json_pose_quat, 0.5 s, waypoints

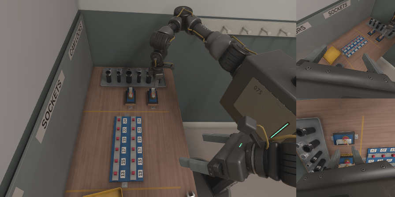R 312 -499 167, 0 0 -100, 16 99 0, 36. L 472 62 515, 47 -63 -63, -88 -40 -26, 110. Base. Camera 689 191 935, -29 -58 -76, -93 36 7
{"right": {"position": [0.312, -0.499, 0.167], "rotation": [0.001, -0.078, -0.997, 0.002], "gripper": 0.036}, "left": {"position": [0.472, 0.062, 0.515], "rotation": [0.126, 0.725, -0.535, 0.414], "gripper": 0.110}, "base": [0.000, 0.000, 0.000]}

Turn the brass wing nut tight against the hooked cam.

{"done": true}
